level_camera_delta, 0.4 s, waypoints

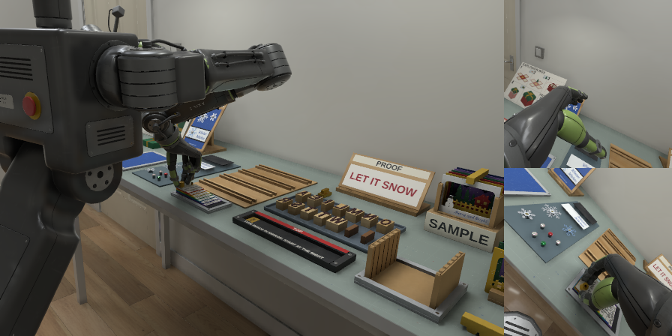R -184 364 1034, 0 100 -1, 52 0 85, 18, tips 15 30 124, 24 63 125, 7 63 125, -10 40 66, -22 39 60. L -262 55 1263, 86 51 8, -6 26 -96, 96, tips 15 12 123, 21 -106 124, 4 -106 125, -13 -107 122, -28 -104 102. Base. Camera 1229, 1 30 96, 100 -4 0

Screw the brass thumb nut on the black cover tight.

R500500500500501500489t499504500i500492500m500493501r500501499l500500500 L500500500 B500500500
